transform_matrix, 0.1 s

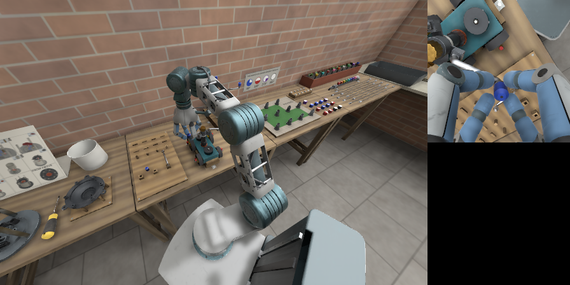R 374 -236 1091, 0 0 -100, 32 95 0, 24, tips 0 -21 155, 22 0 156, 0 22 156, -21 0 156. Base. Head -54 46. Camera -13 98 1559, 40 -56 -72, -81 -59 0
matrix: -0.946 0.323 0.002 0.374 0.323 0.946 -0.002 -0.236 -0.002 -0.001 -1.000 1.091; gripper: 0.024; thumb: 0.000 -0.021 0.155; index: 0.022 0.000 0.156; middle: 0.000 0.022 0.156; ring: -0.021 0.000 0.156
base: 0.000 0.000 0.000
head: -0.946 0.810

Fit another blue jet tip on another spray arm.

matrix: -0.947 0.322 0.003 0.374 0.322 0.947 -0.002 -0.236 -0.003 -0.001 -1.000 1.091; gripper: 0.036; thumb: 0.000 -0.027 0.157; index: 0.027 0.000 0.157; middle: 0.000 0.029 0.157; ring: -0.026 0.000 0.158
